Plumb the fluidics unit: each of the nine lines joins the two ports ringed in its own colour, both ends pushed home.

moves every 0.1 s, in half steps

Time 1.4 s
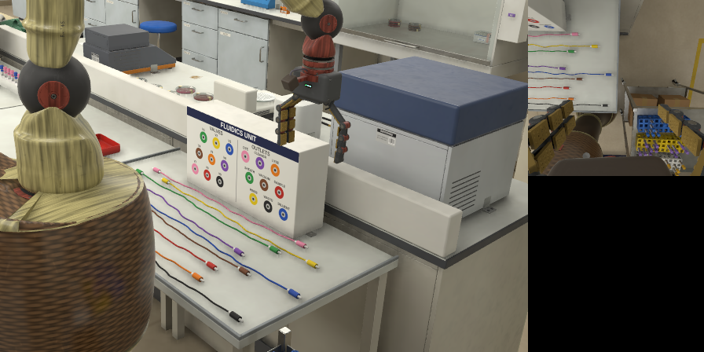C523 R529624577500600500573500431132e451490555

R496496499
B500504499
B501513498
B502526496
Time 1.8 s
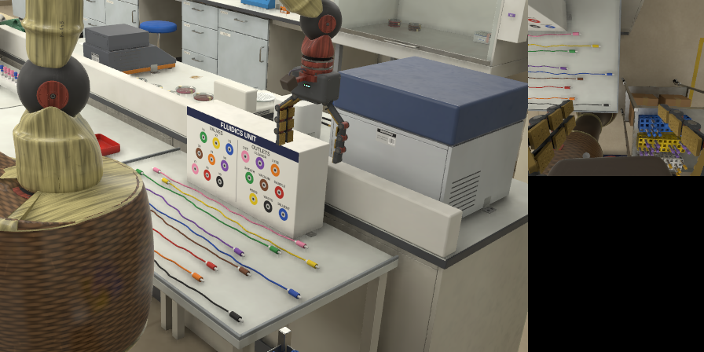C523 R528624578499600500573501431132e449490557

R492496507 B503540494
B504551492
B505560491
B505565490
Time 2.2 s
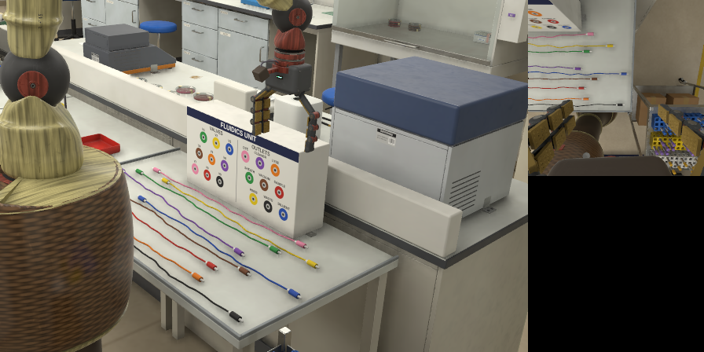C523 R513624593500600500571500430132e436489570

B505567489
B505565489
B505561490
B504554492
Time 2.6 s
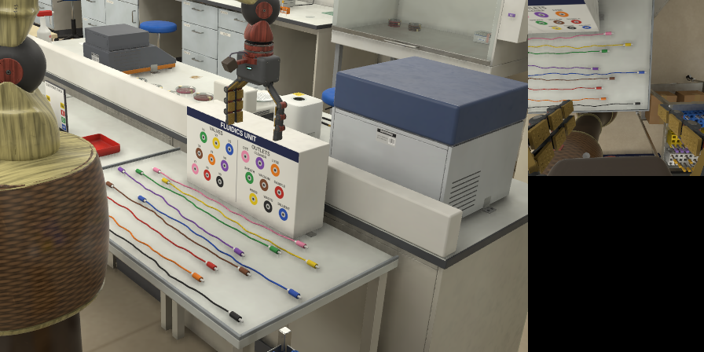C523 R497624609499600500569500427132e420490589

B504545493
B503533495
B501519497
hold
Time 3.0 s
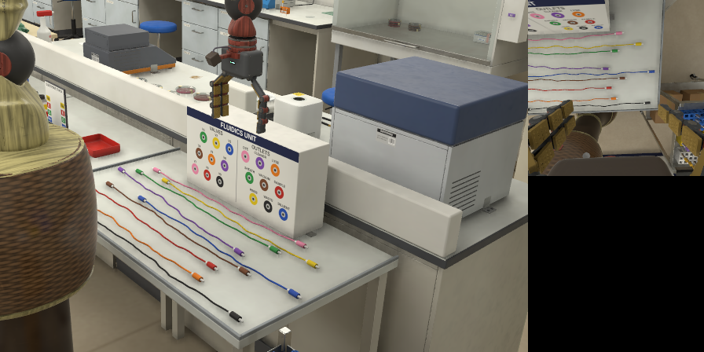C523 R490624617500600500568500427132e411490599

R503498491
hold
hold
hold
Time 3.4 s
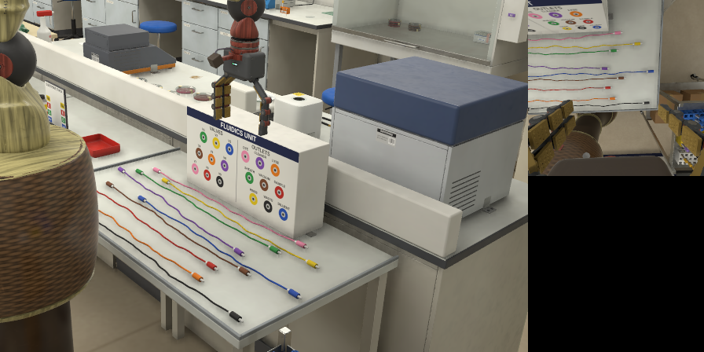C523 R491624615499600500568501427132e411490599

hold
hold
hold
hold
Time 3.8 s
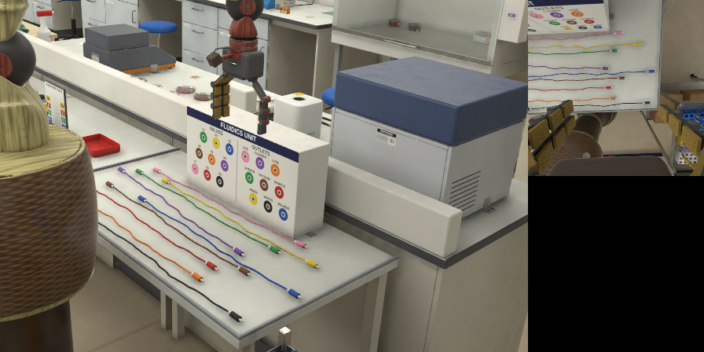C523 R491624616499600500568500427132e411490599

R485498507500500500460
R468500519500500500460
R440502535500496500460
R415504549501490497500
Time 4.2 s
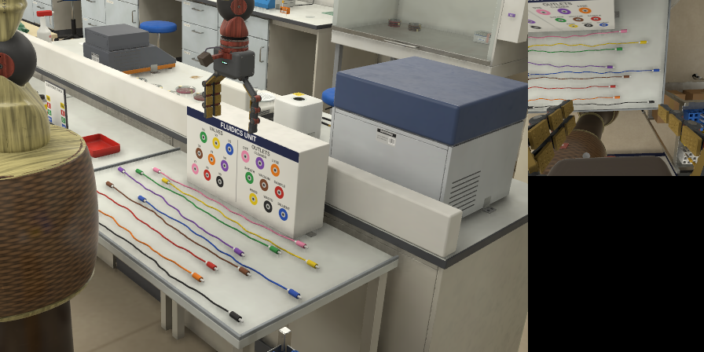C523 R483625620500600500569500428132e407488600

R394506563501474497500
R387508567504458499500
R384508570506444500500
R386510570506440500500
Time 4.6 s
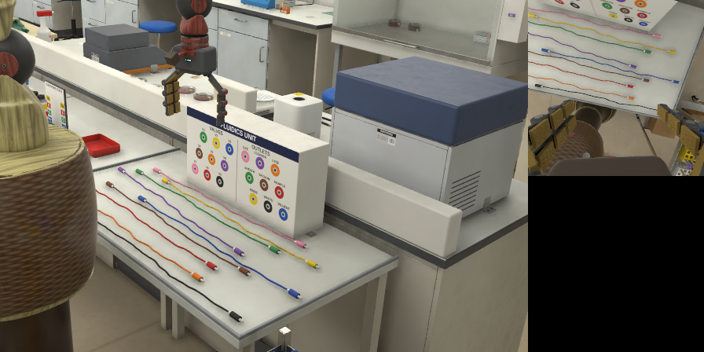C523 R460627634502600502588499452127e393485602

R386510570506438500460
R386510568506438500460
R384510570507438502460
R384508570509438501460
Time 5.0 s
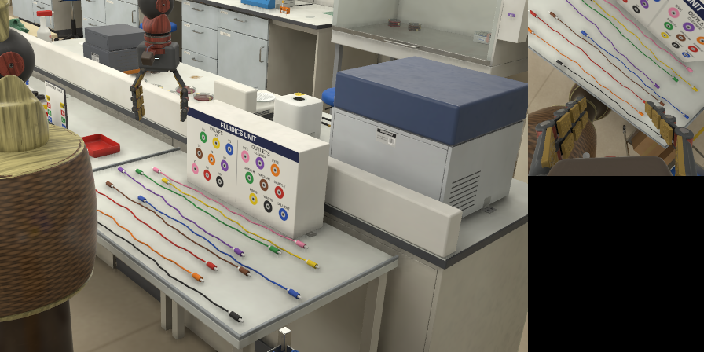C523 R437630648502600505600499494093e382483602

R384510568508436504460
R384510568508436504500
R386510568508436506500
R386508570508438506500
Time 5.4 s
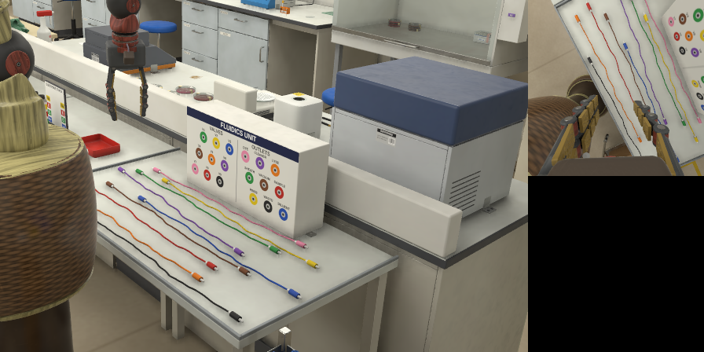C523 R413633662497600509593499537058e376483602

R386508570508440506500
R386510568506444506500
R393510563506460504500
R405506557504476505500
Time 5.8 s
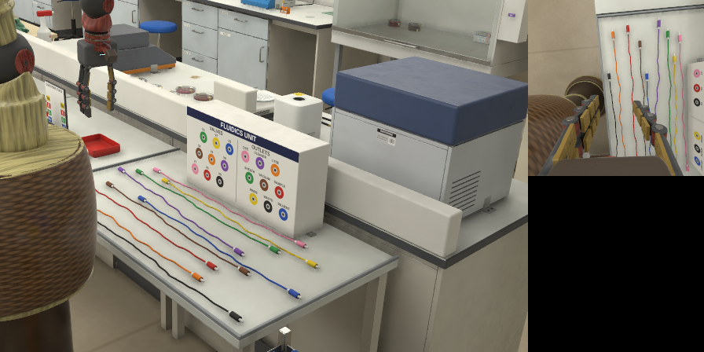C523 R391635676493599509576499565058e373485608

R429504541
R455502523
R480500511
hold
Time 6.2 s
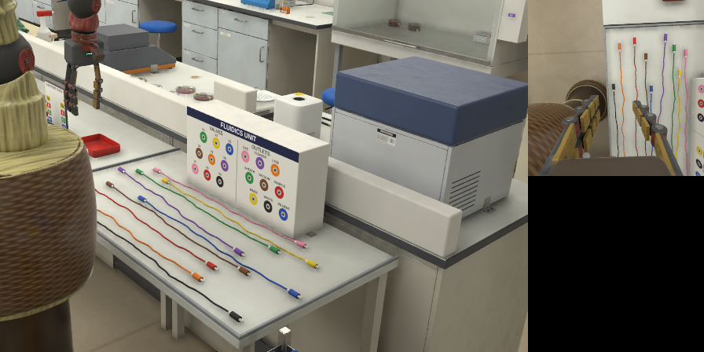C523 R383636680491599510574500568058e372485611

hold
hold
hold
hold
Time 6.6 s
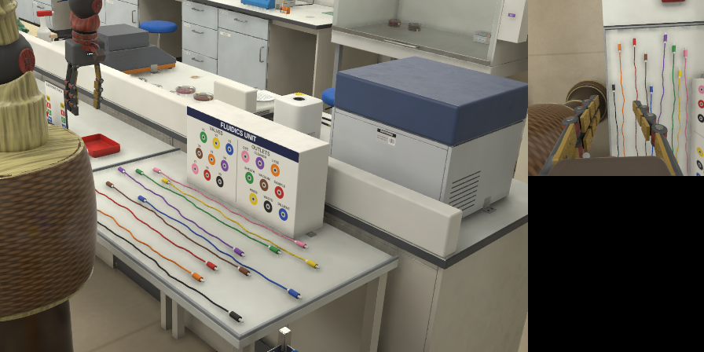C523 R383636681491599510574500567058e372485612

R498496494
R500494494
hold
hold
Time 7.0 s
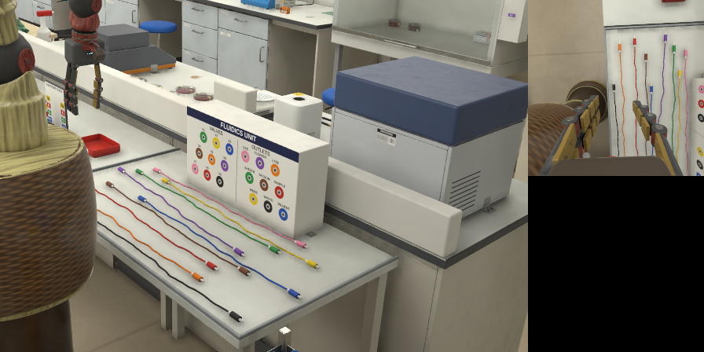C523 R383636680491599510574500567058e372485611

hold
hold
R499502496
R499508496e501512504
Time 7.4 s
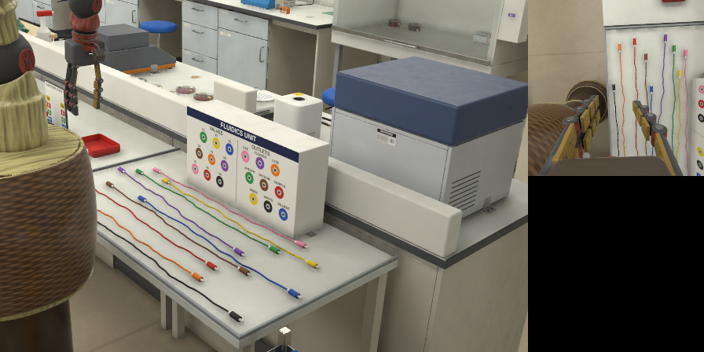C523 R383636680491599510574500567058e372485611

R499518496e501524502
R499528496e500534500
R501536496e501540502
R501544497e502544506
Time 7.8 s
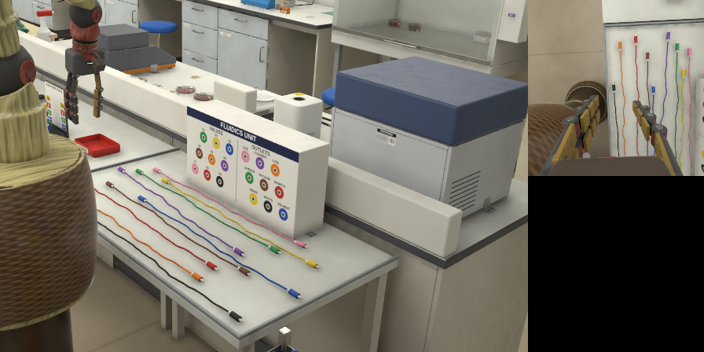C523 R383643680491599510574500567058e372491611

R501550497e504548511
R499552498e504548511
R499546496e502546506
R499540496e501544502
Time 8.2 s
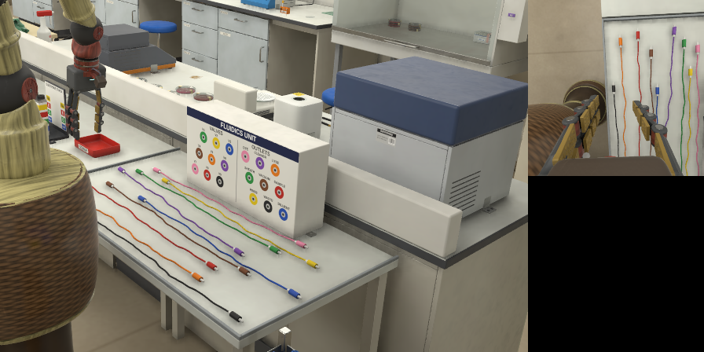C523 R383654680491599510574500567058e373501613

R501538496e501542502
R501536497e501542502
R499538498e501544504
R499538498e501544502
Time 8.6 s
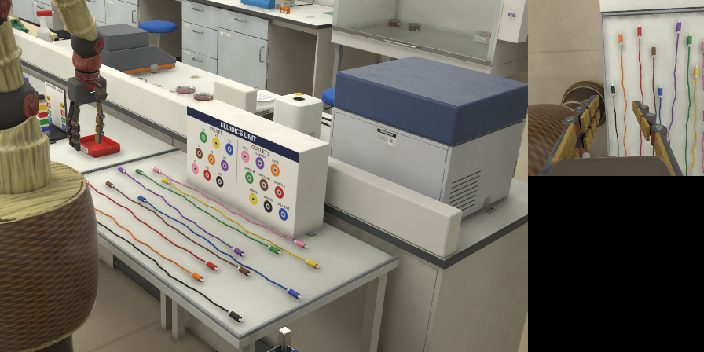C523 R383663680491599510574500567058e372510612

R499542496e502544506
R501540497e501542504
R501538497e501542504
R499538498e501542502
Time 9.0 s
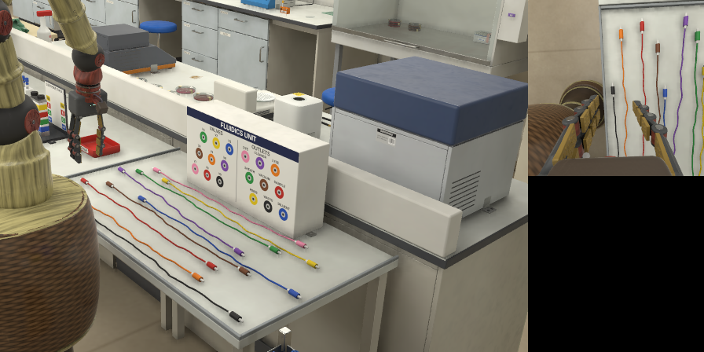C523 R383671680491599510574500567058e373519613

R499538496e501542502
R499540496e501542504
R501538497e501542504
R501538497e501542504
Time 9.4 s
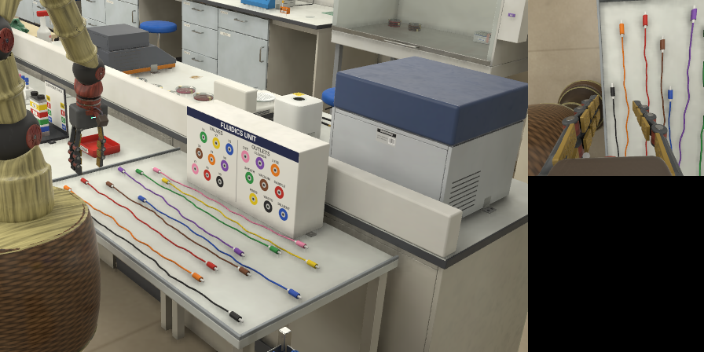C523 R383680680491599510574500567058e372527613

R501536497e501542502
R499538496e501542504
R499536496e501540504
R499534498e501538504
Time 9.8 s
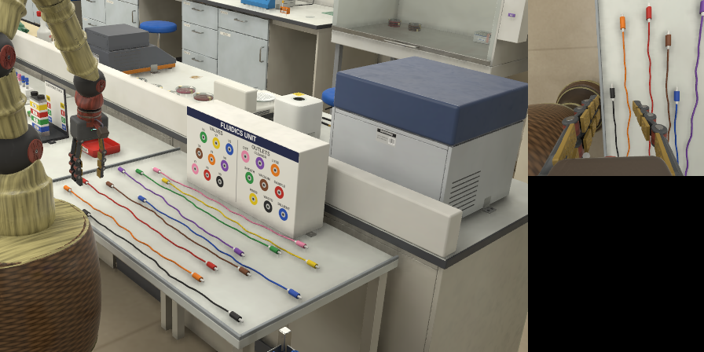C523 R383688680491599510574500567058e372536612

R499534498e501538504
R499536498e501540504
R501538496e501540504
R501534497e501540502
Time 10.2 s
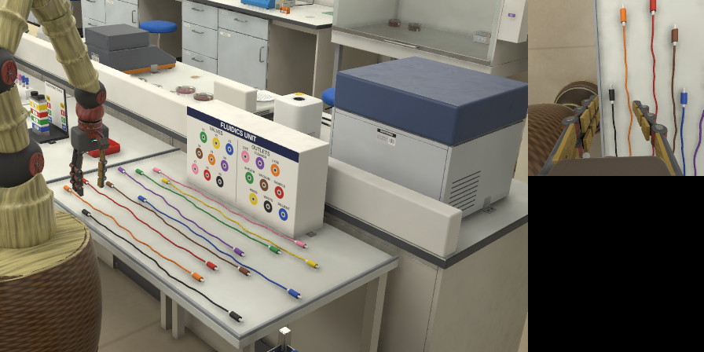C523 R383696680491599510574500567058e372544613

R499534498e501538502
R499534498e501538504
R499536496e501538504
R501530497e500536500
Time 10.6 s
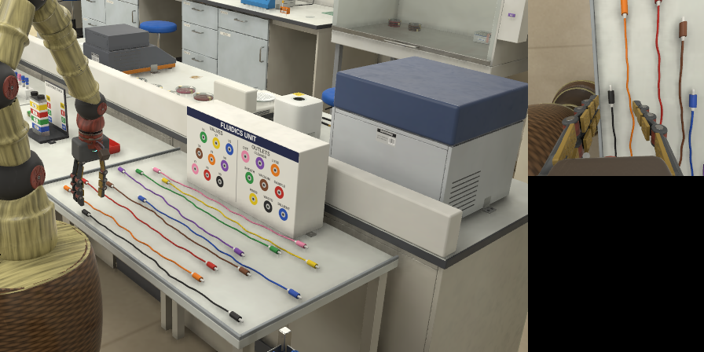C523 R383704680491599510574500567058e372551612

R501522497e497534492
R499510498e498522494
hold
hold
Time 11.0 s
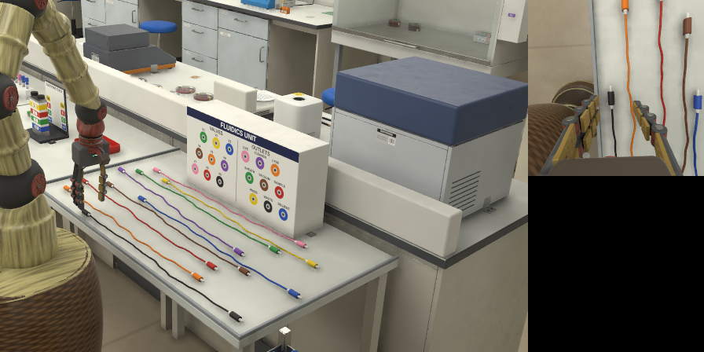C523 R383706680491599510574500567058e372556611

hold
hold
R501498497
R501500496500500500466
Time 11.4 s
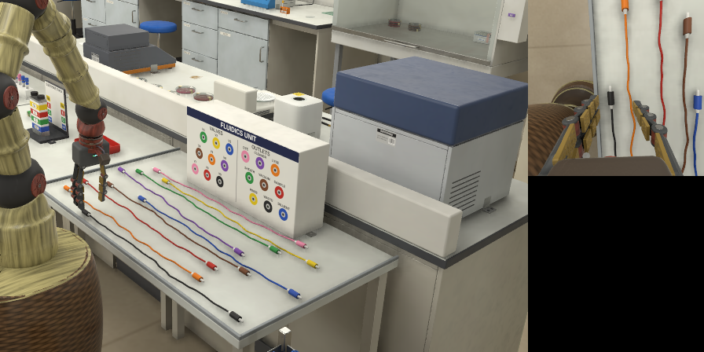C523 R383706680491599510574500567058e372556611

R501502496
R500506494502498499500
R499508492
R499510490
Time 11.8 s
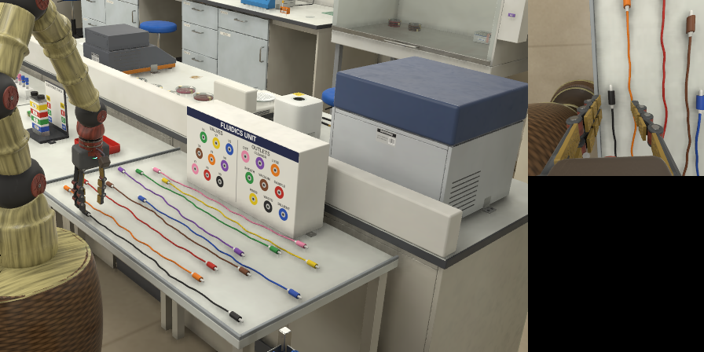C523 R383708679491599510573500568047e372556611

R501508491
R502508493500498500500
R500508494
R499510492
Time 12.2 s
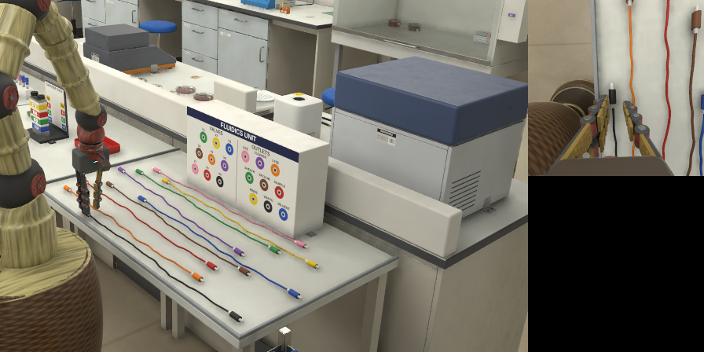C523 R383710678491599510573500569024e373557613

R499510492
R501510496
R499508498
R499508498
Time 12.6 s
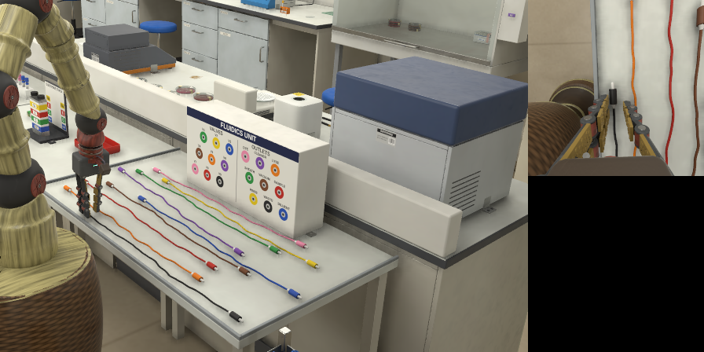C523 R383713678491599510573500569024e373558614

R499508496
R499506498
R500504500
R498504501
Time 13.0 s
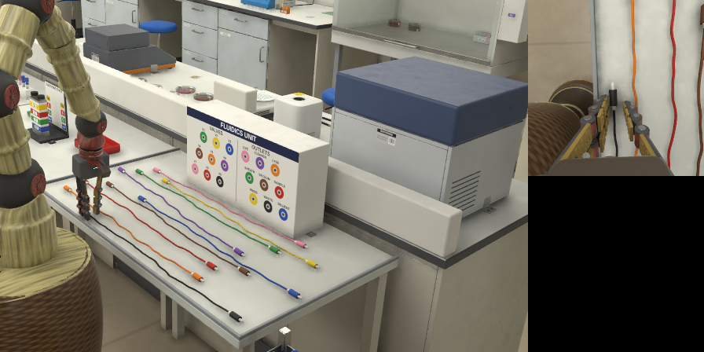C523 R383715678491599510573500569024e374559616

R496506501
R496504501
R501496497
R501496497
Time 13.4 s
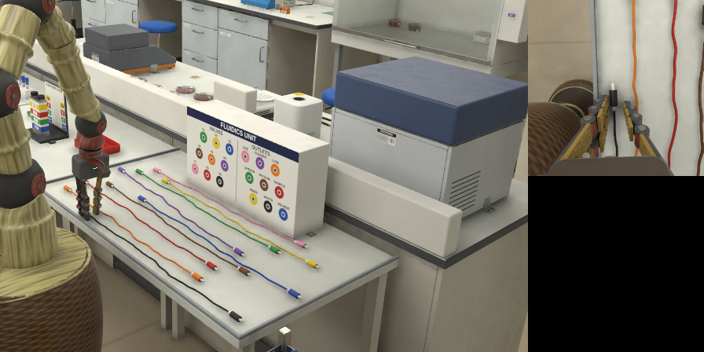C523 R383715678491599510572500569024e374559617

hold
hold
hold
hold
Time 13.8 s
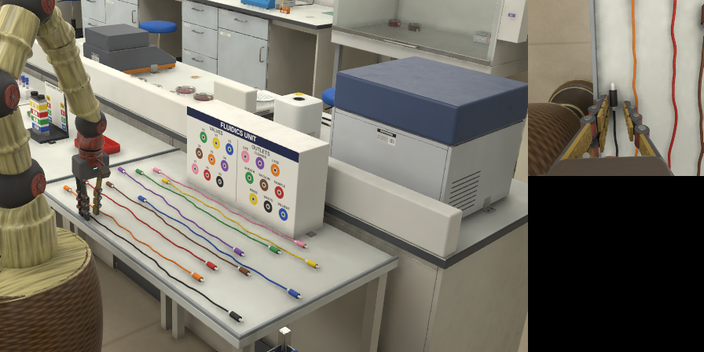C523 R383715678491599510573500569024e374559616

R499500498500500500476
hold
hold
hold
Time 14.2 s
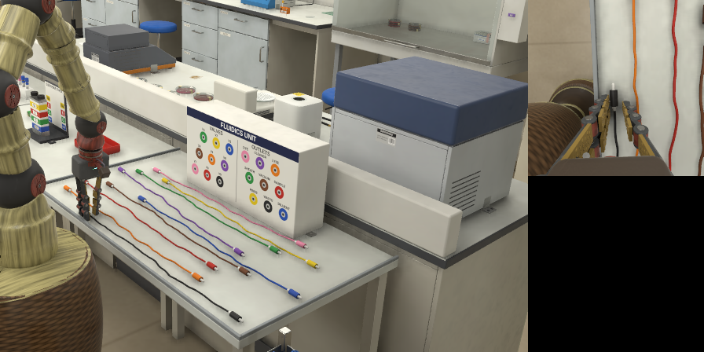C523 R382715678491599510573500569019e374559616

R502500499
hold
hold
hold
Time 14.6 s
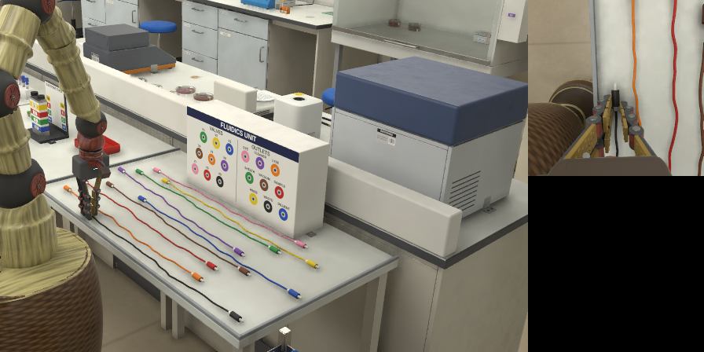C523 R383715678491599510573500569012e374559617

hold
hold
hold
hold
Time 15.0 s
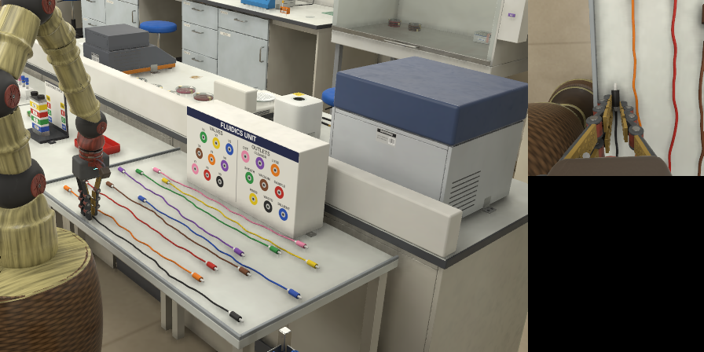C523 R383715678491599510573500569012e374559617

hold
R501484497
R505466496
R518436498502506499500
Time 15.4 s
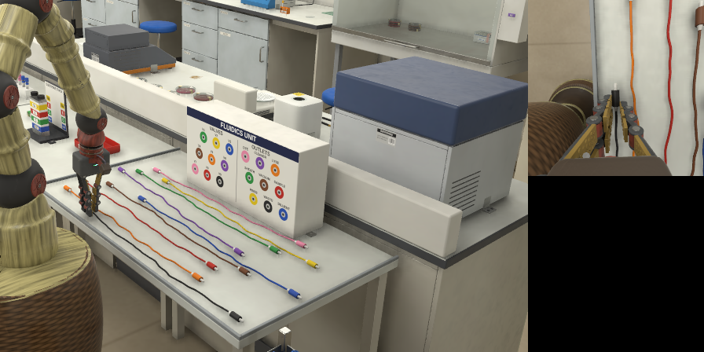C523 R383711678491599510573500569012e373558614

R536418501500516500500
R563422511500536500500
R585442520498554501500
R598472528498564501500
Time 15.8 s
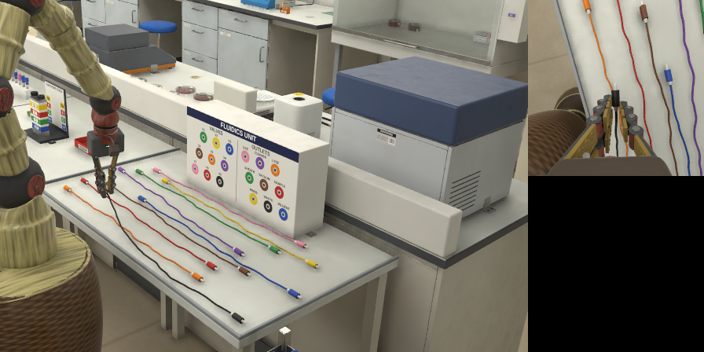C523 R397697681493599513589500546012e373554606

R601492532500568500500
R602504533500568500500
R601506532499568498500
R601508532499568498500
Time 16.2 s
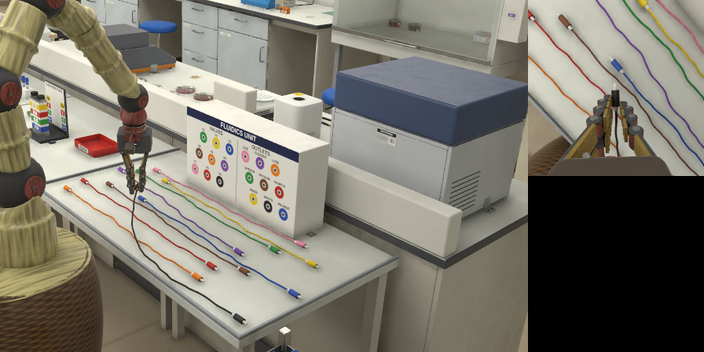C523 R417698688499599514600501500012e380555614

R601508532501570497500
R601506532501570497500
R601506532501568497500
R602508533501568497500
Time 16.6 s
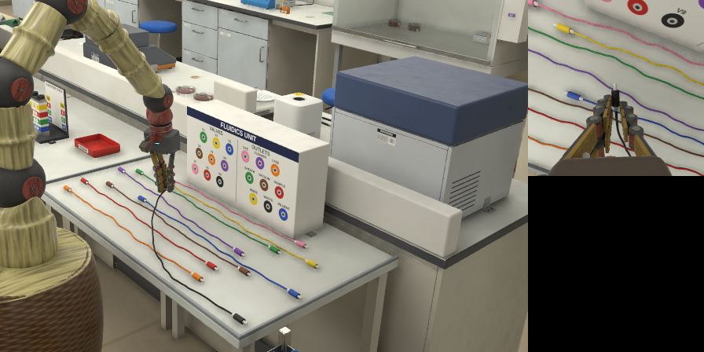C523 R438700696506599513589501454012e389559624

R602508535500566500500
R601506538500552500500
R596504540501534497500
R571504531501518497500
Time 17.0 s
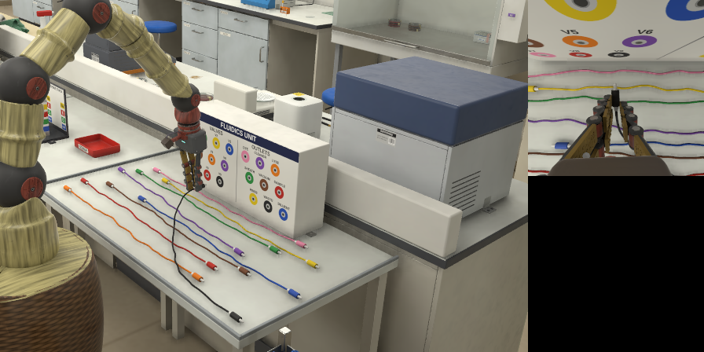C523 R455702703509599510571501430012e400565633

R543500521
R518496511
R505496503
hold
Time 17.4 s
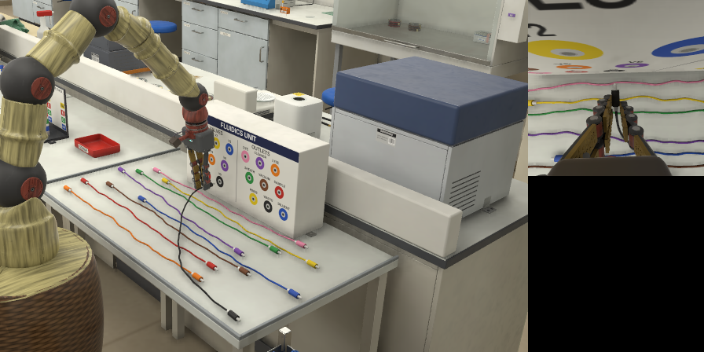C523 R461702707510599510569500428012e403567636

hold
hold
R504498501
R506496504
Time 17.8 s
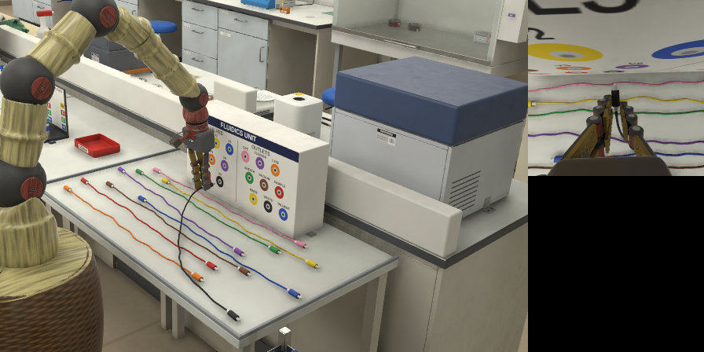C523 R462702707510599510569501428012e404568636

R506496506
R506496506500502500500
R508498504
R508496504
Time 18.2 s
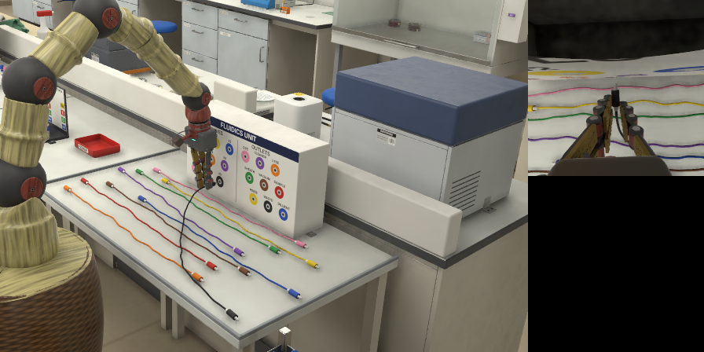C523 R463702709510599510568500427012e405568637

R508496506
R508494506
R508496506
R508496504
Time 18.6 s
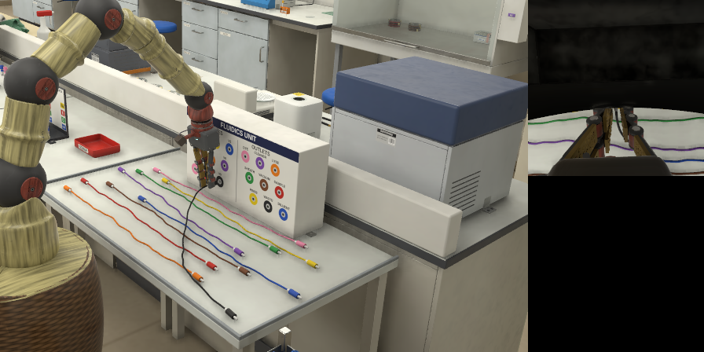C523 R465702710510599510568500427012e406569638

R506496504
R508496504501500497500
R508496506
R510496505
